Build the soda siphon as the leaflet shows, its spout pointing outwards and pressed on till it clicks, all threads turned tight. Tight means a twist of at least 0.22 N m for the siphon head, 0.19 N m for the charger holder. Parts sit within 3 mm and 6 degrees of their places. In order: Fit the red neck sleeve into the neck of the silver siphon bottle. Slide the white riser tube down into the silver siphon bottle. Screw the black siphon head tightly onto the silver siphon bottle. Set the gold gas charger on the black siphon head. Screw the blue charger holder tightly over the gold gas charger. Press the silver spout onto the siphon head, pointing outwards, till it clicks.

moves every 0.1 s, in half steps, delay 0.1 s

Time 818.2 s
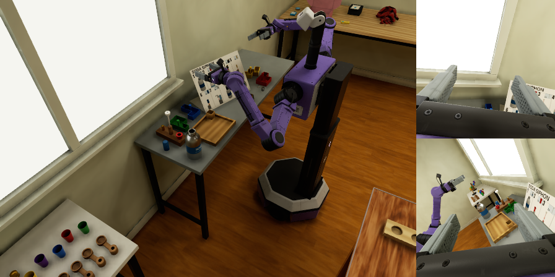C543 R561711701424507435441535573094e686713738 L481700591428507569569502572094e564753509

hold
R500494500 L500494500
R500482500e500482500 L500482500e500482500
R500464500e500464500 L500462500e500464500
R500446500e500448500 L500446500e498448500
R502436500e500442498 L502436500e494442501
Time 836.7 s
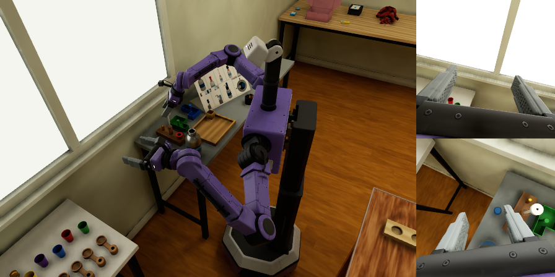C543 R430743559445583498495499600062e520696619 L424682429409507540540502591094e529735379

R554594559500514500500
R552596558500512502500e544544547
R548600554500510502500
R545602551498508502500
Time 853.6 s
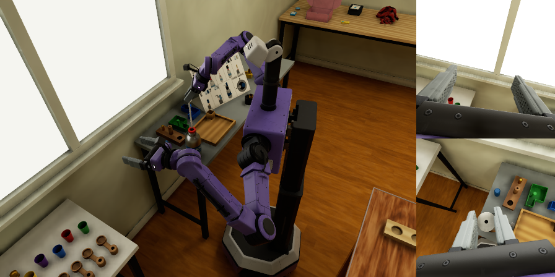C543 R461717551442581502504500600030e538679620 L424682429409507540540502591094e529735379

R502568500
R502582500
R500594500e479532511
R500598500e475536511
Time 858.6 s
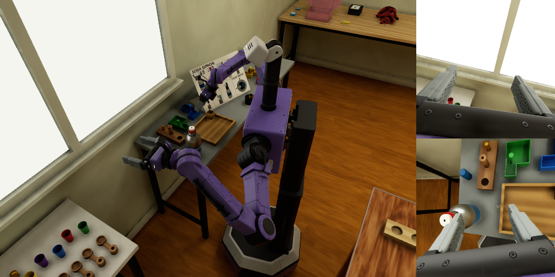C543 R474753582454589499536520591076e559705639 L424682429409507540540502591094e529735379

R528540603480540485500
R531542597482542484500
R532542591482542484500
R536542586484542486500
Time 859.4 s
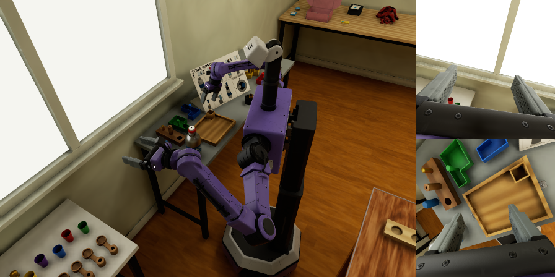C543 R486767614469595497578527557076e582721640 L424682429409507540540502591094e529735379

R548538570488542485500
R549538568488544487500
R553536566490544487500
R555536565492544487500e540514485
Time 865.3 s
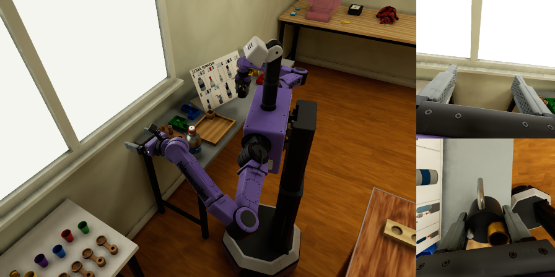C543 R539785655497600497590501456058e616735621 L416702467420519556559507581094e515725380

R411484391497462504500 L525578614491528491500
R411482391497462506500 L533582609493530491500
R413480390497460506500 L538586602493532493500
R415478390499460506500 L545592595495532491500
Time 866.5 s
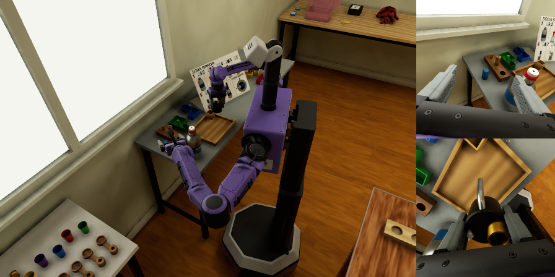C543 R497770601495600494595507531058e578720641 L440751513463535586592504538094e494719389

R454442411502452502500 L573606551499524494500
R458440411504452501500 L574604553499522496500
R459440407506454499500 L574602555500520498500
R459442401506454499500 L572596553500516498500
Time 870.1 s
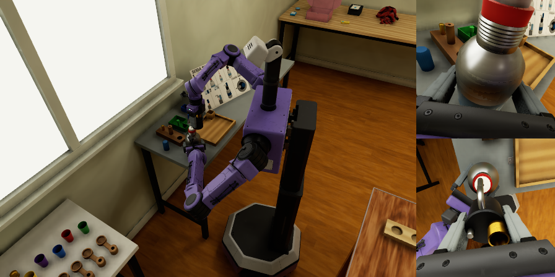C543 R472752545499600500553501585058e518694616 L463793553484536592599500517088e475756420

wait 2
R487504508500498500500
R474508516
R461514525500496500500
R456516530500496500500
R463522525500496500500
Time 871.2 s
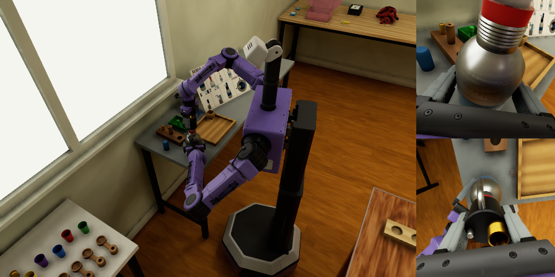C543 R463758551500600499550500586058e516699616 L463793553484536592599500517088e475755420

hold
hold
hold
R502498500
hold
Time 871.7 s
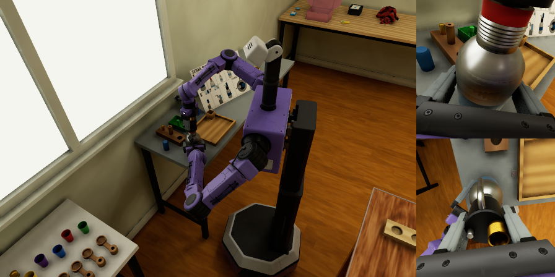C543 R463761551500600499550501586058e516701616 L463793553484536592599500517088e475756420

R502500500
hold
R502506502
R502512502
R502518500
R502522500
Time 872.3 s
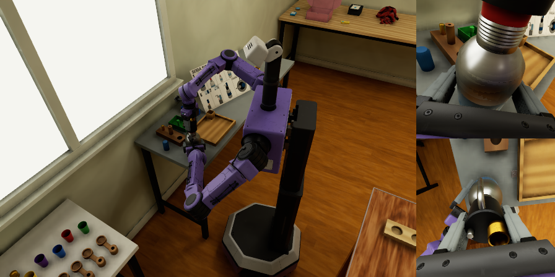C543 R463762551500600499550501586058e516701617 L463793553484536592599500517088e475756420

R502524500
R502524500
R502520500
hold
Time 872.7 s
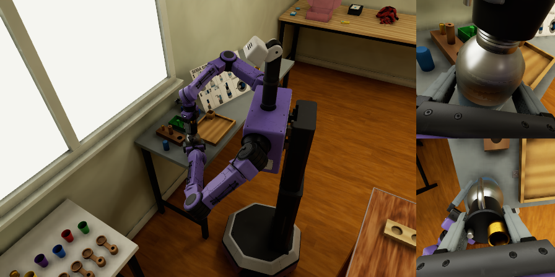C543 R463766551500600499550501586058e515703617 L463793553484536592599500517088e475755420

hold
hold
hold
R500506500500544500500
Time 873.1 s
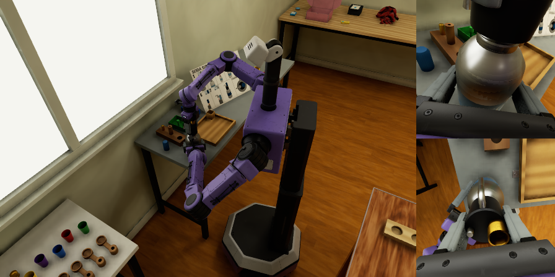C543 R463767551500600500550500586058e515703617 L463793553484536592599500517088e475756420

R500508500500588500500e503476494
R500508500500622500500e505464489
R500508500500632500500e507462489
R500508502500634500500e506456483
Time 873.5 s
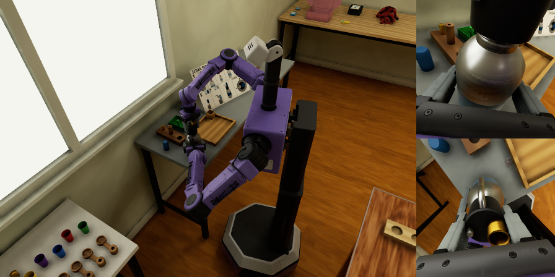C543 R463767551500600500586500552058e515700616 L463793552484535592599500517088e475756420

R502508502500636500500e508454481
R502508502500636500500e507454479
R502508502500636500500e507454475
R500508502500636500500e506452471
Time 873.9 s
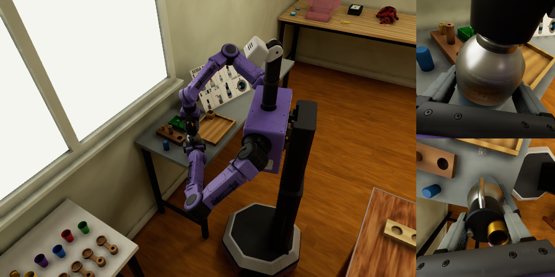C543 R463767551500600500597500474058e517692612 L463793552484535592599500517088e475756420

R500508502500636500500e508452467
R500508502500636500500e507452465
R502508502500636500500e509452460 L500496500
R502508502500636500500e508452457
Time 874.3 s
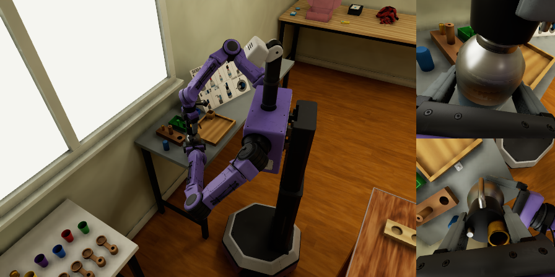C543 R463767551500600500548500412058e518683607 L463793553484535592599500517088e475756420

R502508502500636500500e510452452
R502508500500636498500e509452446
R502508500500636498500e511454442
R502508500500634500500e510456440
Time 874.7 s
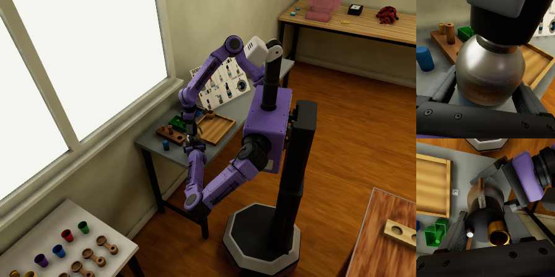C543 R463767551500600500461500408058e521672597 L463793553484536592599500517088e475756420

R502508500500634500500e512460438
R502508502500636500500e511464434
R502508502500636498500e511468432
R502508500500636500500e511470428
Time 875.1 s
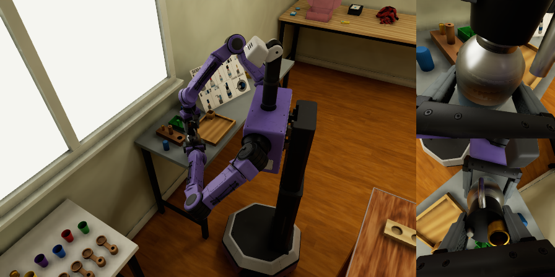C543 R463767551500600500411500455058e523667589 L463793553484536592599500517088e475756420

R502508500500636500500e510474426
R502508500500636500500e512478424
R502508500500628500500e511484428
R502506500500592500500
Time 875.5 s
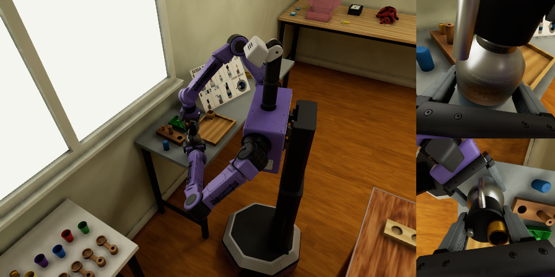C543 R463767551500600500406500533058e525662577 L463793553484536592599500517088e475756420

hold
hold
hold
R502506500500502500500
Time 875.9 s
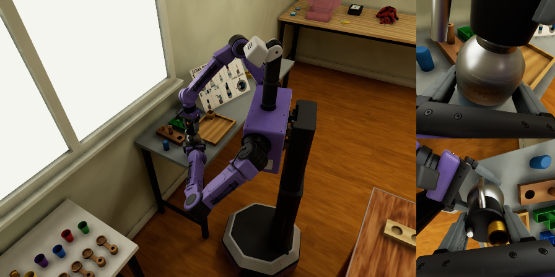C543 R463767551500600500420500560058e526661571 L463793553485536592599500517088e475755420

hold
R502508500500500500513
hold
R500506500500500500500
R500500500
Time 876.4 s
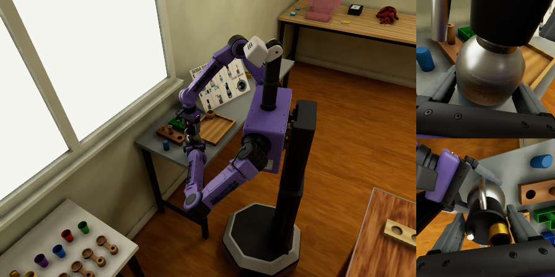C543 R463768551500600500420500560071e526661571 L463793553484536592599500517088e475755420

R502494500
R502478500
R502462500500498500500
R500448500500484500500
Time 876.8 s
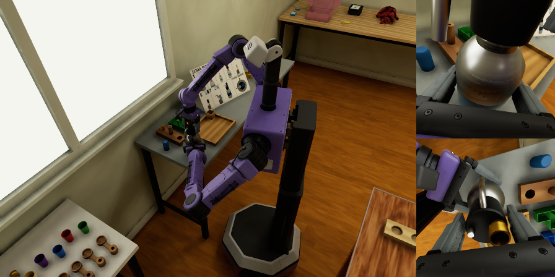C543 R463766551500600500420500560071e526661571 L463793553484536592599500517088e475755420

R502448500500466500500
R502462500500432500500
R500480500500400500500e496512561
R500494500500378500500e485522573
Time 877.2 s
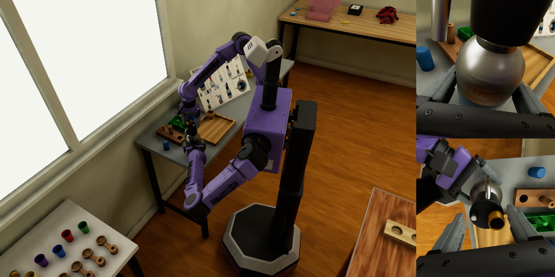C543 R463759551500600500407500537071e530659574 L463793553484536592599500517088e475755420

R498500500500370500500
R500500500500370500500
R500500500500370500500e481534567
R502500500500370500500
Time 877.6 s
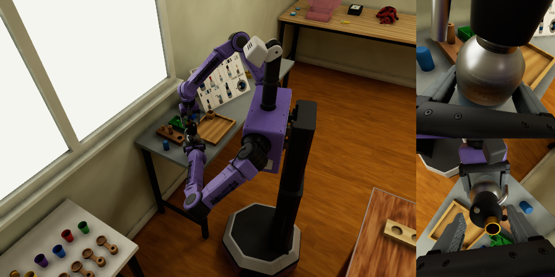C543 R463758551500600500408501462071e527663586 L463793553484536592599500517088e475755420

R500500500500370500500e481544567
R500500500500370500500
R500500500500370500500
R500500500500370500500e484548550
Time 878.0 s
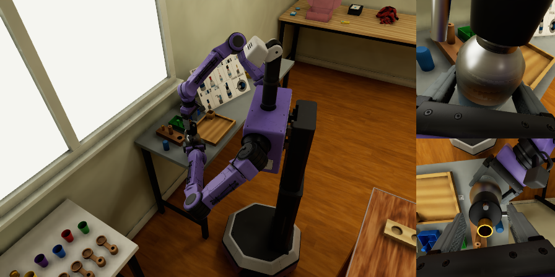C543 R463758551500600500462500407071e524670597 L463793553484536592599500517088e475755420

R502500500500370500500
R500500500500370500500e484554547
R500500500500370500500
R500500500500370500500
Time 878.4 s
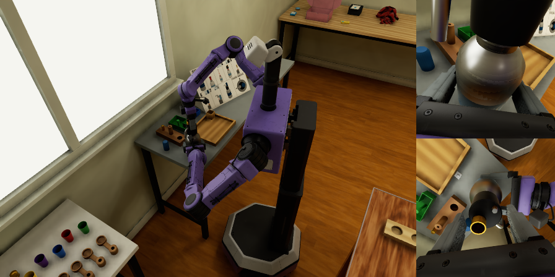C543 R463758551500600500539500408071e521678605 L463793553484536592599500517088e475755420

R502500500500370500500e488550534
R502498500500368500500
R502500500500368500500e488554528
R502500500500370500500
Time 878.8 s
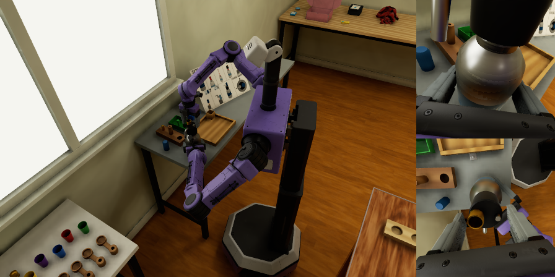C543 R463758551500600500596500472071e518689612 L463793553484536592599500517088e475755420

R500500500500370500500e489552522
R502500500500370500500
R502500500500368500500
R502500500498370500500e490550513
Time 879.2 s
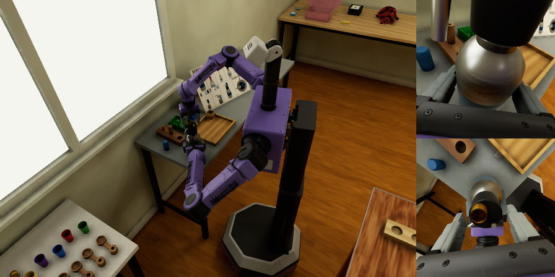C543 R463758551500600500592500540071e517695615 L463793553484536592599500517088e475755420

R502500498498370500500
R500500500500370502500e489554510
R500500500500368502500
R502500500500368500500
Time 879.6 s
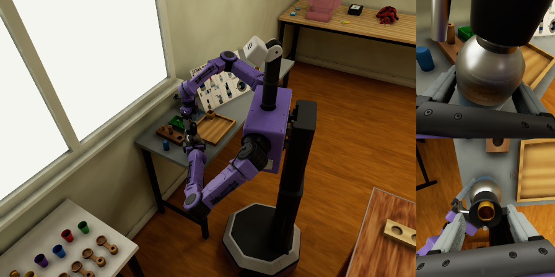C543 R463759551500600500537500593071e515704617 L463793553484536592599500517088e475755420

R502500500500370500500e492546503
R502500500500370500500
R502500500500370500500e490552497
R500498500500368500500
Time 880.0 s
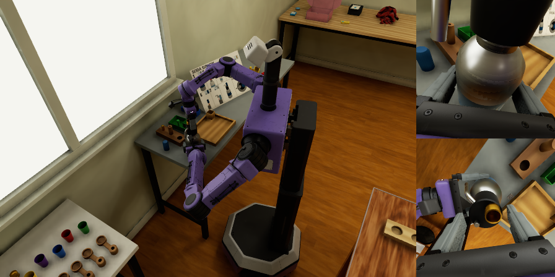C543 R463759551500600500460500591071e514712617 L463793553484536592599500517088e475755420

R500502498500374500500
R502518498500398500500e496552497 Le502502500
R502536500500428500500
R502550500500460500500
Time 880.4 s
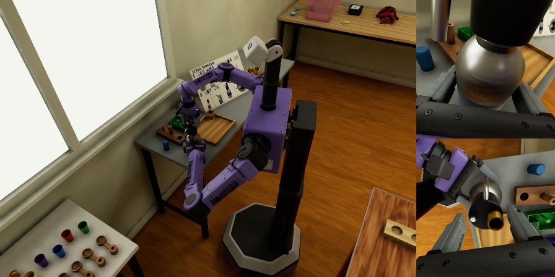C543 R463760551501600500410500544071e512720617 L463793553484536592599500517088e475755420

R500552500500482500500
R502538500
hold
hold
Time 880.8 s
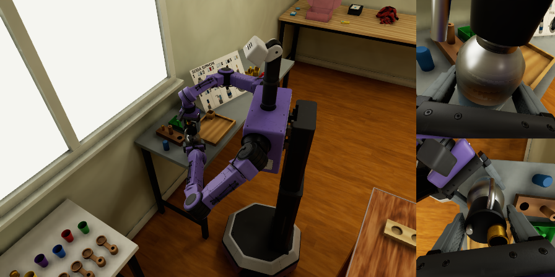C543 R463768551501600500405501532071e512728617 L463793553484536592599500517088e475755420

hold
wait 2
R500498500500500500479
hold
hold
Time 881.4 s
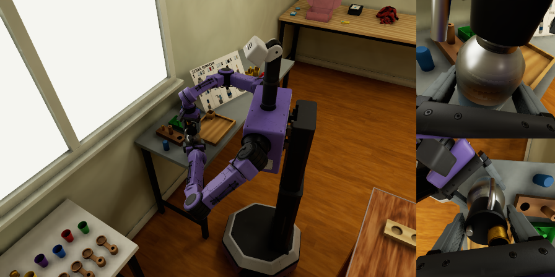C543 R463768551501600500405501533059e513728617 L463793553484536592599500517088e475755420

hold
R502500500500508500500
R502500500500544500500
R502500500500586500500e503476506
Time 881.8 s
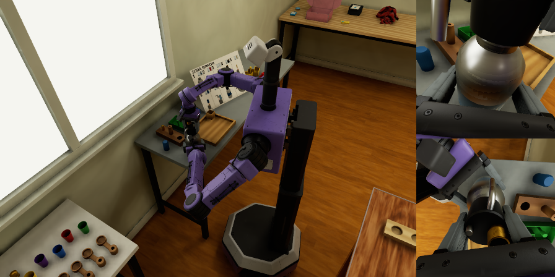C543 R463768551501600500406501535058e512728617 L463793553485536592599500517088e475755420

R500500498500616500500
R500500498500626500500e501462506
R500500500500630502500
R500500500500630502500e504458503
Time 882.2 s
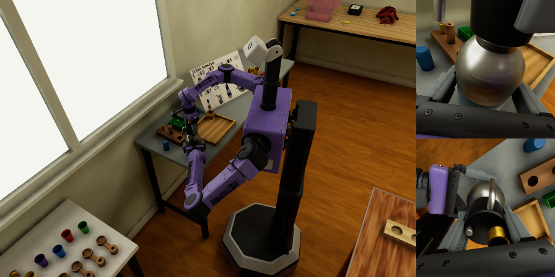C543 R463768551501600500448501586058e513722618 L463793553484536592599500517088e475755420

R500498500500630502500
R500500500500630500500e504458499
R500498500502632500500e504462499
R500500500502632500500
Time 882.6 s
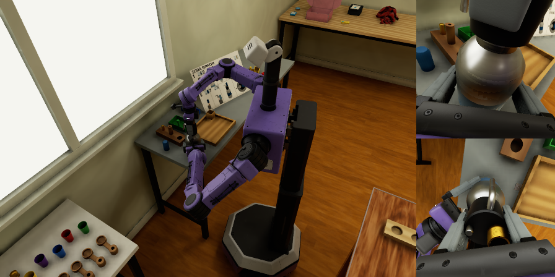C543 R463768551500600499533501594058e514713618 L463793553484536592599500517088e475756420

R500500500502632500500
R500500500502630502500e505456495
R502498500502630502500
R502500500502630500500e505458491
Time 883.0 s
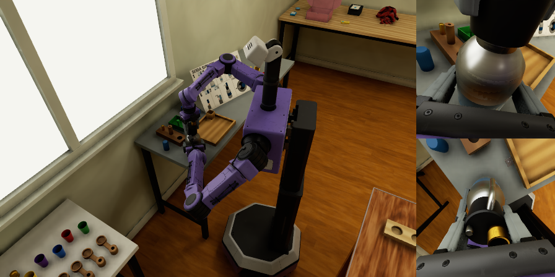C543 R463769551500600499586500551058e514707617 L463793553484536592599500517088e475756420

R500500500502630500500
R500500500500632500500e504456485
R500498500502632500500
R502498500502632500500e506456483
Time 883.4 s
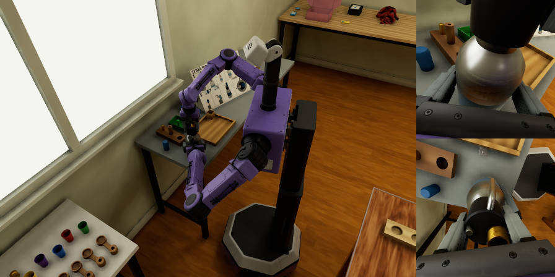C543 R463769551500600499597500475058e515700615 L463793553485536592599500517088e475756420

R502500500502630500500
R502500500500630500500e505456477
R502500500500630500500
R502498500500630500500e507454473
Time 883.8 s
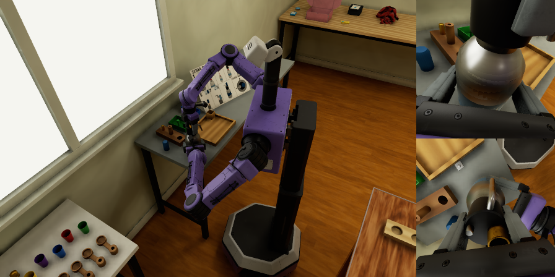C543 R463769551500600500551500414058e516692612 L463793553485536592599500517088e475756420

R502500500500630500500
R502500500500632498500e508456467
R500500500500632498500
R502498500500632500500e509454460
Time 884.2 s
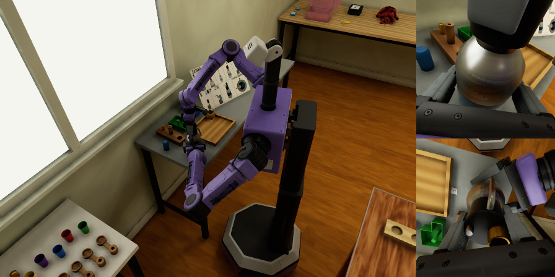C543 R463769551500600500475500403058e518683607 L463793553485536592599500517088e475755420

R502498500500630500500
R502500500500630500500e510456454
R502500500500630500500 L500498500500500500500
R500500498500630500500e513458444
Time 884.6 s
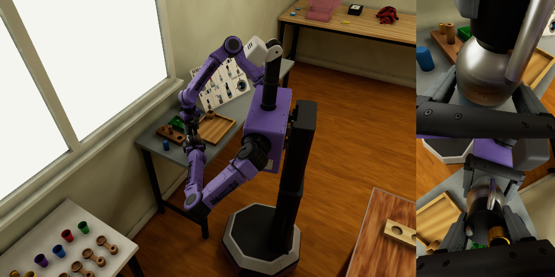C543 R463769551500600500414500449058e519675599 L463793553485536592599500517088e475755420

R502498498500630500500
R502500498500624500500e517452415
R502498500500588500500
hold
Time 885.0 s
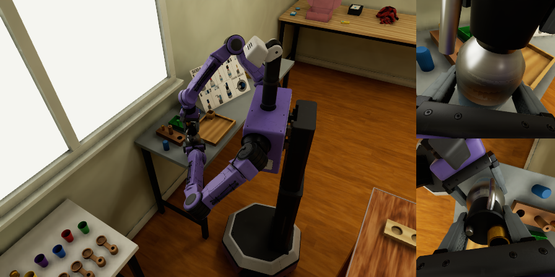C543 R463769551500600500403500523058e522667588 L463793553485536592599500516088e475755420

hold
hold
hold
hold
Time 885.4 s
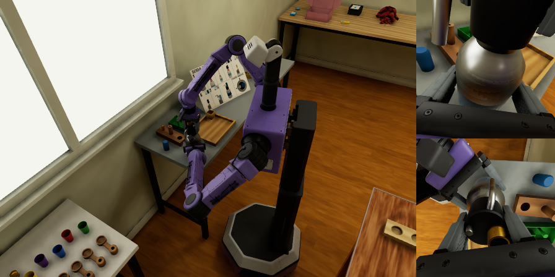C543 R463769551500600499406500534058e523665583 L463793553485536592599500516088e475755420

hold
R502498498
R504498497
hold
hold
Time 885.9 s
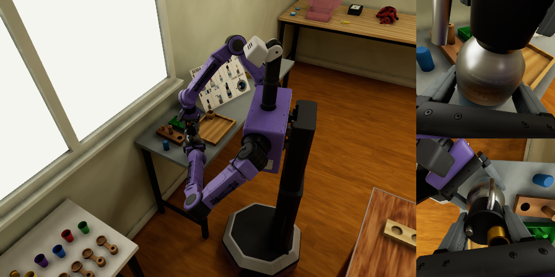C543 R463769551500600500406500534058e523665583 L463793553485536592599500517088e475755420

R502498498500500500513
hold
hold
hold
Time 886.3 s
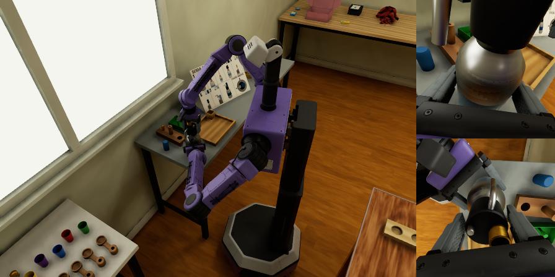C543 R463769550500600500406500534071e523665583 L462793553484536592599500517088e475755420

R502496500
R502480500
R502460500500498500500
R502448500500484500500
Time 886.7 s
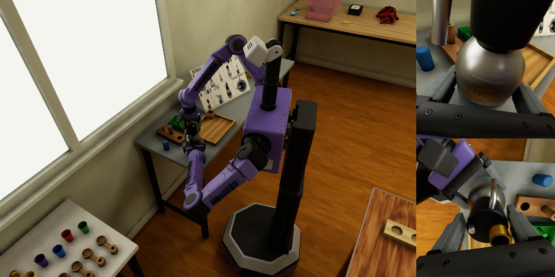C543 R463766551500600500406500534071e525664583 L462793553485536592599500517088e475755420

R502448500500466500500
R500464500500434500500
R500482500500408500500e494520547
R500494500500390500500e485532554
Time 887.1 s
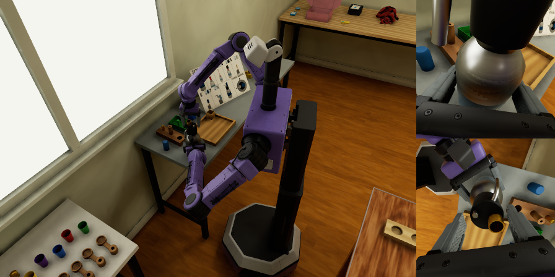C543 R463759550500600500400500509071e527663586 L463793553485536592599500517088e475755420

R500498502500384500500
R500500502500382500500e483540555
R502500500502382500500
R502500500500382500500e482544549
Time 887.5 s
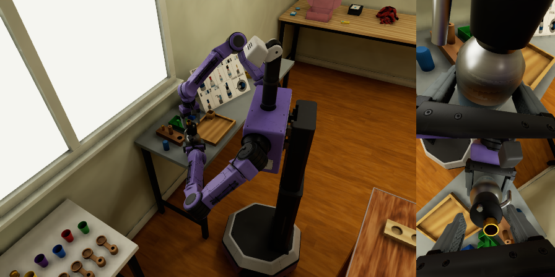C543 R463759551500600500418500443071e525668596 L462793553485536592599500517088e475755420

R502500500500380500500
R500500500500380500500e486548544
R500502500500386502500
R500518500500406500500
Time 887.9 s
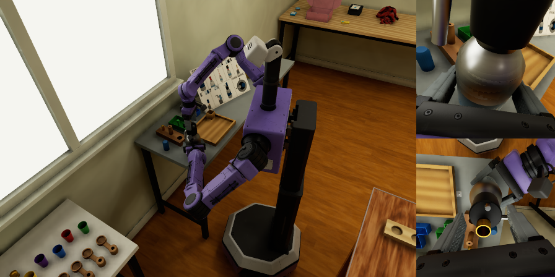C543 R463759551500600500484500401071e521678605 L463793553485536592599500517088e475755420

R502536500500432500500e481542523
R502550500500462500500
R502552498
R502536500
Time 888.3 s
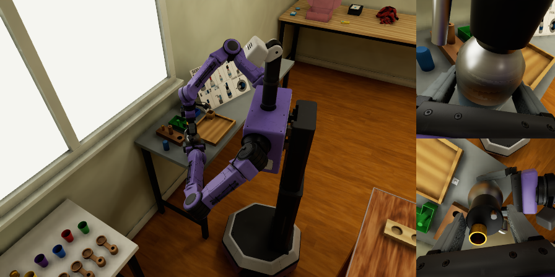C543 R463765551500600500515500401071e519683608 L462793553485536592599500517088e475755420

hold
R502504500
R502500500500500500500
hold
R500500500500500500479
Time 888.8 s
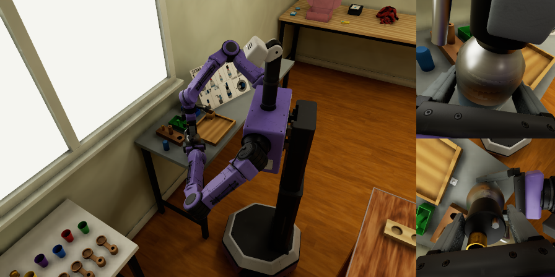C543 R463769551500600500515500401071e517685608 L463793553485536592599500517088e475755420

hold
hold
R502500498 L502496500
R502500498500506500500
